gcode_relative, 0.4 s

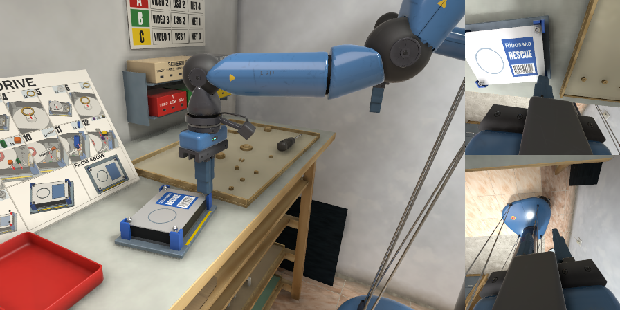R 218 -223 154, 0 0 -100, -4 -100 0, 40. L 551 287 62, 0 0 -100, -22 -98 0, 0. Base. Camera 300 830 360, 31 -88 -36, -94 -34 2

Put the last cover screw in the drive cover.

T2 G91 G1 X-0.6 Y0.1 Z4.5 A0.0 B0.0 C0.0 S16.0
